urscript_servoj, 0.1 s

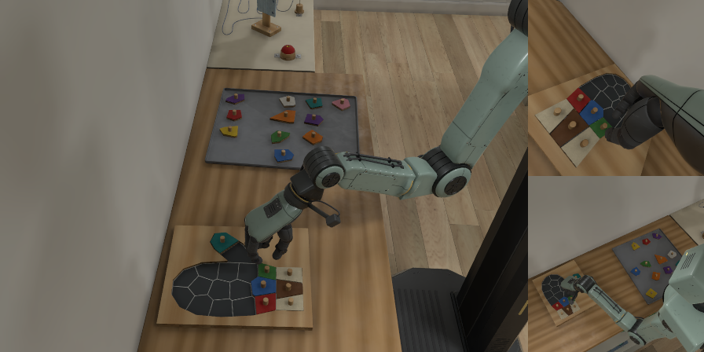R joints -23 13 103 -2 -79 3, 606 234 68, 1 0 -100, 94 34 1, 11, tips 19 35 149, 20 78 150, 8 53 89, -13 49 79. Torso joints 706. Base. Camera 586 976 1046, 3 -72 -70, -100 -5 1
servoj([-0.3959, 0.2223, 1.8015, -0.0326, -1.3710, 0.0501])
rq_move(230)
set_thumb([0.019, 0.035, 0.149])
set_index([0.020, 0.078, 0.150])
set_middle([0.008, 0.053, 0.089])
set_ring([-0.013, 0.049, 0.079])
set_torso([0.706])
set_base([0.000, 0.000, 0.0000])

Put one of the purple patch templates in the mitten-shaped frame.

servoj([-0.2849, 0.1558, 1.8917, 0.0270, -1.3970, -0.0374])
rq_move(229)
set_index([0.020, 0.079, 0.150])
set_middle([0.007, 0.053, 0.089])
set_base([0.000, 0.000, -0.0004])
